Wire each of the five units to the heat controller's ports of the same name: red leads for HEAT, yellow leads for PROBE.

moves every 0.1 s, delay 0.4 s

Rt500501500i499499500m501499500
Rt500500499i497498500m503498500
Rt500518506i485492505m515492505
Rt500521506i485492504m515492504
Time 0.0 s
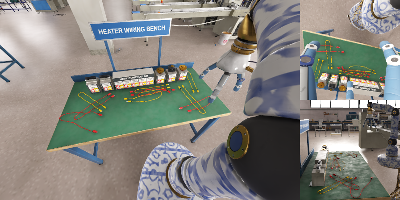C550 R565573323500600500400500509142t500418647i571541647m429541647e534533252 E505550

Rt500521506i485492504m515492504
Rt500525503i485491503m515491503
Rt500528499i486492501m514492501
Rt500528498i489493501m512493501
Rt500527495i492495500m508495500
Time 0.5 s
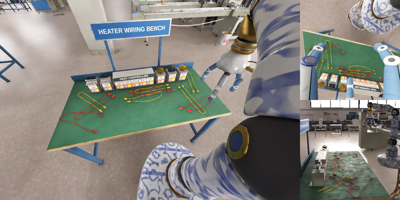C550 R565573323500600500400500509112t500438652i556533651m444533651e534533252 E505550

Rt500526492i494496499m506496499
Rt500525490i495497499
Rt500524487i496498498m504498498
Rt500522485i496498498m504498498
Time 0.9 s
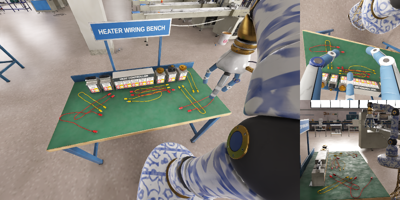C550 R565573323500600500400500509069t500470651i543525652m458525652e534533252 E505550

Rt500520483i496498498m504498498
Rt500518482i496497498m504497498 B503497503
Rt500515485i496497498m504497498 B510489512
Rt500513483i496497498m504497498 B520478525
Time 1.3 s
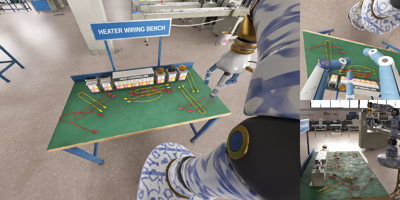C550 R565573323500600500400500509041t500501637i537521650m463521650e534533252 E505550

Rt500510488i496498498m504498498 B530468536
Rt500505492 B537461544
Rt500502495 B541456549
B543455551
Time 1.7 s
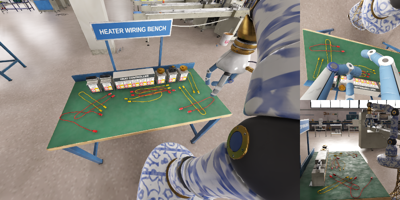C550 R565573324500600501400500509047t500522617i532518648m468518648e534533252 E505550

Rt500500497 B542457550
Rt500500497 B538461545
Rt500500496 B530468536
Rt500500496 B521477525
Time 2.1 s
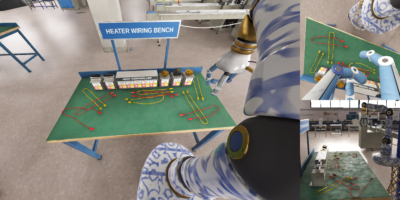C550 R565573324500600501400500509047t500527608i530517647m471517647e533533252 E505550

Rt500500496 B510489513
Rt500500496
hold
Rt500501499
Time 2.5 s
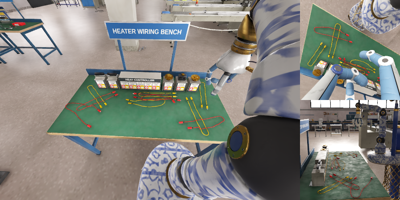C550 R565573323500600500400500509047t500527603i530517647m471517647e533533251 E505550

Rt500501501
hold
Rt500500502
Rt500500502
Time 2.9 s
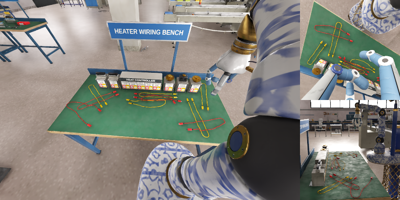C550 R565573323500600500400500509047t500527599i530517647m471517647e534533252 E505550

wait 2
E498499
E489497
E480495
E480495
hold
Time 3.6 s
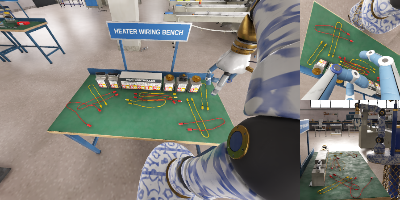C550 R565573323500600500400500509048t500528602i530517647m471517647e534533252 E505550

hold
hold
hold
hold
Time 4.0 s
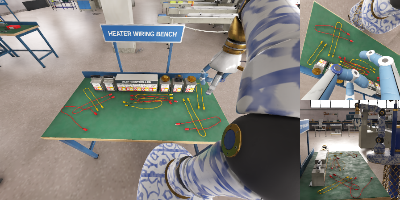C549 R559574328500600500400500502048t500528602i530517647m471517647e532534254 E501549

hold
hold
R501500502
R503503507
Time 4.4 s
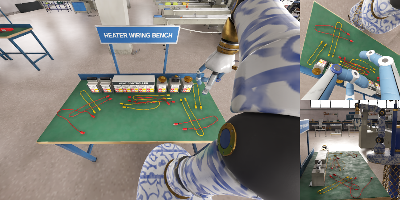C548 R558574328500600500400500501048t500528603i530517647m471517647e532534254 E500549

R506507517499501499500
R508513528498502498500
R510519539497503496500
R510527548497503495500
R507535557498503494500e516509551
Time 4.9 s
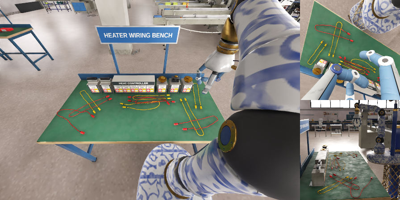C548 R559575332500600500400500502048t500528602i530517647m471517647e533534257 E500549

R502544564498502492500e511515559
R495552569498502490500e504521565
R489560570499501488500e498528567
R481566568500500487500e489534565
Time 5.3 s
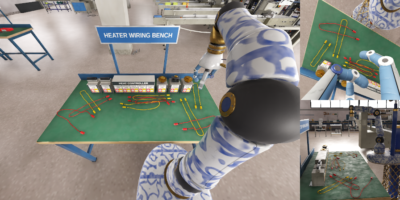C548 R563586350506600495400506506048t500528603i529517647m471517647e541536275 E500549

R473569563501499487500e481539561
R468570557502498487500e475541554
R466568549503496487500
R465564540504495488500
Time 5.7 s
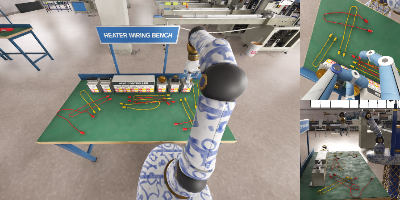C548 R559609378521597491403521507048t500528603i529517647m471517647e541547303 E500549

R466556531504495489500
R471547523504496491500
R477535515503496494500
R485522509502497496500
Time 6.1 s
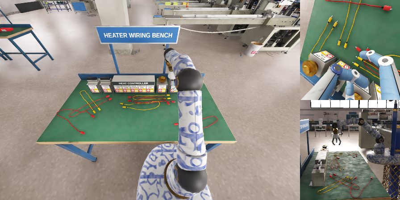C548 R546638399537593494407538504048t500528602i529517647m471517647e531565323 E500549

R493510504502498498500
hold
hold
hold
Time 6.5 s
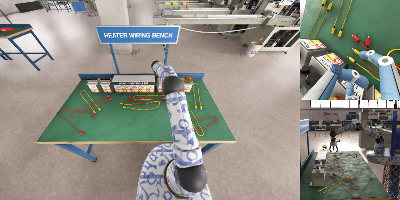C548 R537653406547589498411547501048t500528603i529517647m471517647e522577330 E500549

Ri498499500m502499500
Ri494496502m506496502
hold
Ri493496501m507496501
Ri490495499m509495499
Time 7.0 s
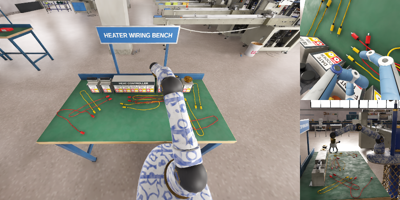C548 R536654406547588500412547501047t500528602i529517647m471517647e522577329 E500549

Ri491495498m509495498
hold
hold
hold
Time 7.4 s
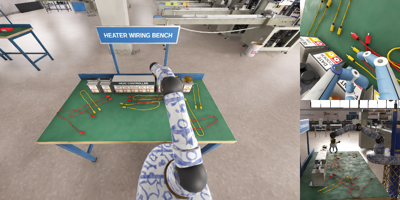C548 R536654406547588500412547501036t500528603i522512648m478512648e522577329 E500549

hold
R497504500
R494509500
R492518501
R493524500
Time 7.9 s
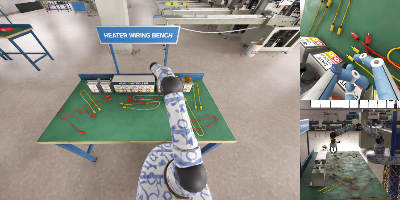C548 R536654406547588500412547501026t500528603i515509647m485509647e522577329 E500549

R500526500
R506522500
R509516500
R506510500
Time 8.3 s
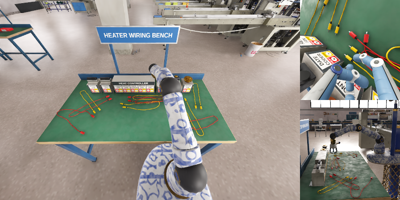C548 R534659407547588500412547501026t500528602i515509647m485509647e520580331 E500549

R503504500
hold
hold
hold
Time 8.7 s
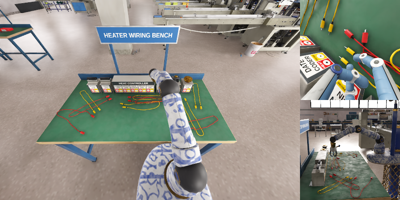C548 R536667407547588500412547501026t500528603i515509647m485509647e521582332 E500549

R502503499
R503507498500499500500
R504513498500498500500
R503516498500498500500
R502516498
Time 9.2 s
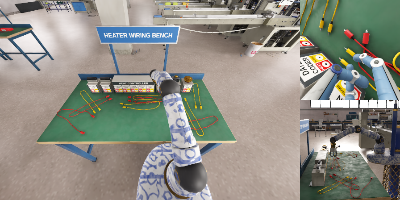C548 R536668407547588500412547501026t500528602i515509647m485509647e521583332 E500549

R501514499500499500500
R500510500
R500507500
hold
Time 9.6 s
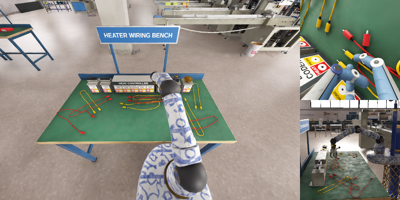C548 R538674406547588501412547499026t500528602i515509647m485509647e521584333 E500549

Ri500503501m500503501
Ri500506502m499506502
Ri500508503m499508503
Ri501510503m499510503
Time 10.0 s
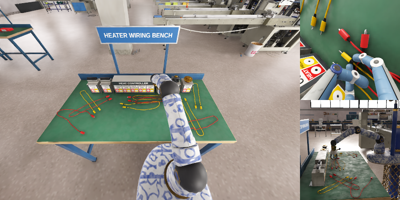C548 R538677406547588501412547498024t500528603i515507646m485506646e521585334 E500549

Ri501511503m499511503
hold
hold
hold
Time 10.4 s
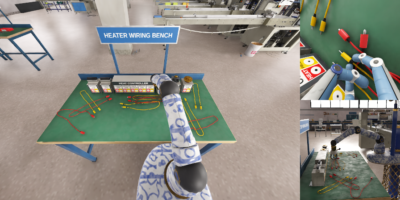C548 R538677406547588501412547498024t500528602i514508646m485508646e521585334 E500549

hold
Ri489493495m511493495
Ri488492493m512492493
hold
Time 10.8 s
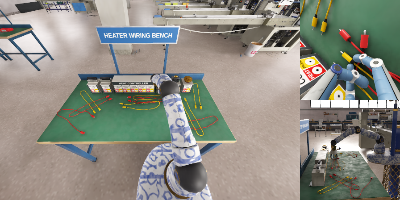C548 R538676406547588501412547498025t500528603i514509647m486509647e521585334 E500549

Ri496499498m504499498
Ri495500498m505500498
Ri494499498m506499498
Rt500500498i494498497m507498497
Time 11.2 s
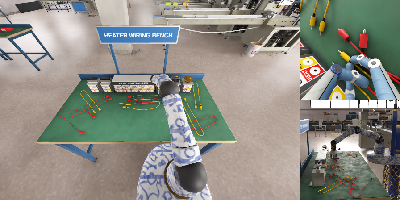C548 R538678406547588501412547498015t500528602i509503644m491503644e521585334 E500549

hold
hold
hold
Rt500499499i487495492m513495492
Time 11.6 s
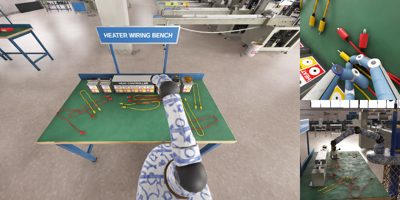C548 R538678406547588501412547498015t500528602i509503644m491503644e521585334 E500549

hold
Rt500500501
Ri488498493m512498493
Ri488499494m511499494
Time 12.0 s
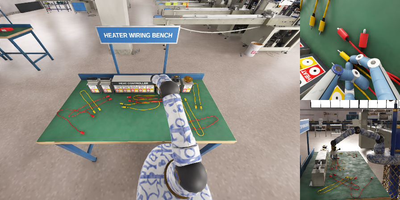C548 R538678406547588501412547498014t500528600i509502644m492502643e521585334 E500549

hold
Rt500500498
hold
hold
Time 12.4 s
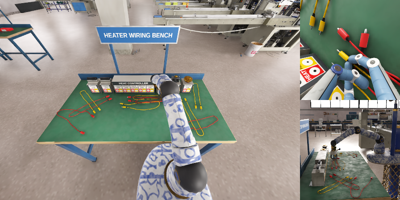C548 R538678406547588501412547498013t500528601i508500643m492500643e521585334 E500549

R500494500
R500486500500499500500
R498477499500494500500
R494472497500487500500
R485472494500477499500
R478477492500468499500
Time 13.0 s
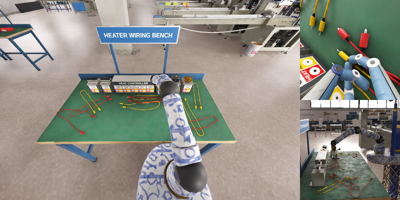C548 R538676406547588501412547498013t500528599i508500643m492500643e521584333 E500549

R473485491499463499500
R472491490499460499500
R472496491500459499500
R472499491500460500500
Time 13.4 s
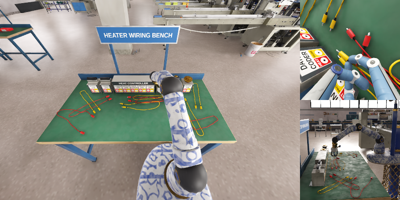C548 R533665405546588513415548477013t500528599i508500643m492500643e521570325 E500549

R472502493500461500500
R472504495500462500500
R473507500500465500500
R477510505500471501500
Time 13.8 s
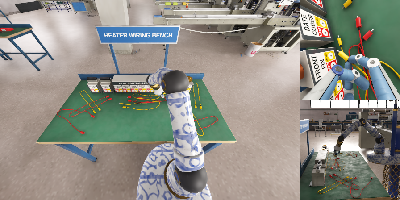C548 R521662402533587537442549435013t500528599i508500643m492500643e522558315 E500549

R485514512500478501500
R493514516501485501500
R498512515
R500508511500498500500
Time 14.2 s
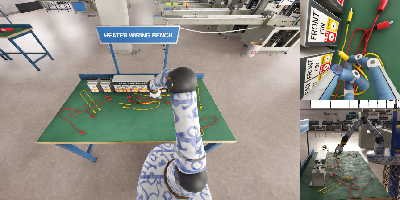C548 R509664401511587549483550415013t500528599i508500643m492500643e526556314 E500549

R500505505
R501501502
R501500500501500501500
hold
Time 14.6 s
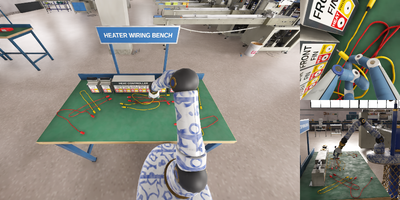C548 R506669406501586550498550414013t500528599i508500643m492500643e529561319 E500549

hold
R497499502499499500500
R494498504
R492499506498499500500
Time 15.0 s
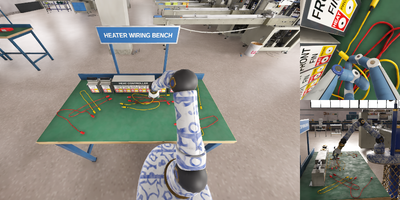C548 R506670407501586551498551414013t500528599i508500643m492500643e529561320 E500549

R490499507498499500500
R493499507
R497499505499499500500
hold
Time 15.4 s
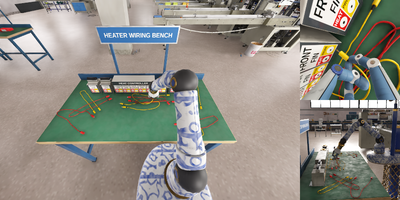C548 R504669408500587550499550413013t500528599i508500643m492500643e530563321 E500549

hold
hold
R500499502500501500500
R500500504
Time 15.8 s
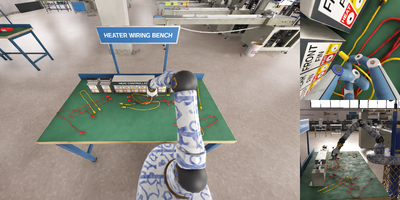C548 R502669411500588548500548412013t500528599i508500643m492500643e531565323 E500549

R499500506
R500500505
R500500504
R500499503501501500500
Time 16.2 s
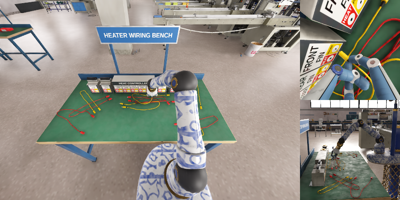C548 R502669412500588548500548412013t500528599i508500643m492500643e531565323 E500549

hold
hold
hold
R500500503
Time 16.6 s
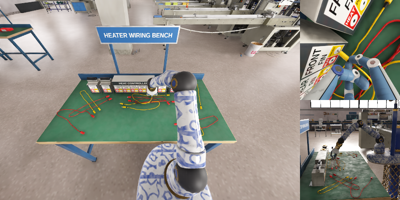C548 R502669413500588548499548412013t500528599i508501643m492501643e531567324 E500549

R500500506
R501499509
R501498510
R500497510
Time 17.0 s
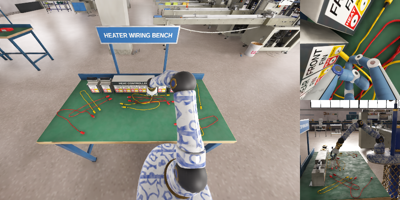C548 R502669414500588548499548412013t500528599i508501643m492501643e531567324 E500549

R500497511
R501497511
R501498511t500499499i489491492m511491493
R500500509
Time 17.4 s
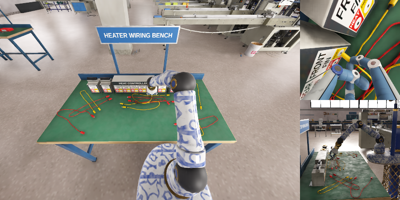C548 R502668417500588548499548412015t500528600i507506644m492505644e532569326 E500549

R500500509m511491493
Ri488491492
R501501508t500501501
hold
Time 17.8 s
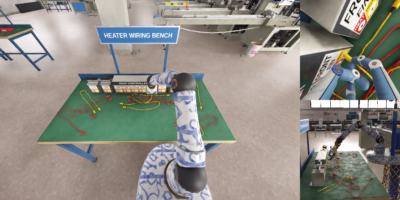C548 R502667419500588547499547412017t500527599i508508644m493508644e532570327 E500549

hold
R501502504
R501504500
R501504497
R501504495
R501503494t500499499
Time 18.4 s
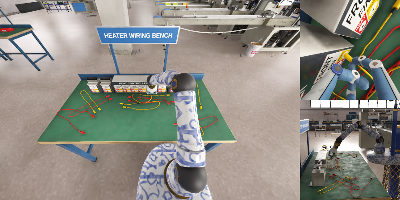C548 R502667419500588547499547412019t500528600i508510645m493509644e532570327 E500549

R501503494i489497494m511497494
R500502496t500499500i490500495
Rt500500501m511501495
hold
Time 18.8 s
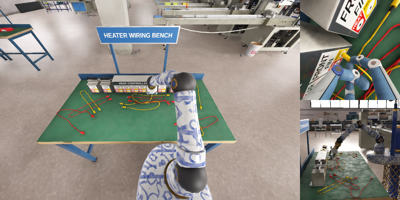C548 R502668416500588548499548412013t500528599i507502643m492502643e532568325 E500549

Rt500501502i490502496
Rt500501502i508505502m494504500
Ri506503500
Rt500500499m494503500
Rt500499498i507504501m493504501
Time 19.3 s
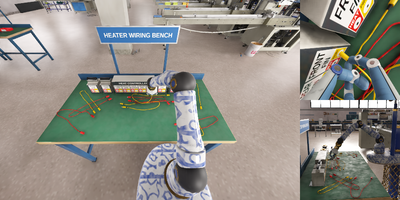C548 R502669415500587549499549413011t500527600i507500642m493499642e531568325 E500549

Rt500499498i506505503m495505503
Ri503505504m497505504
Rm500504503
Rt500500501i499502502m501502502
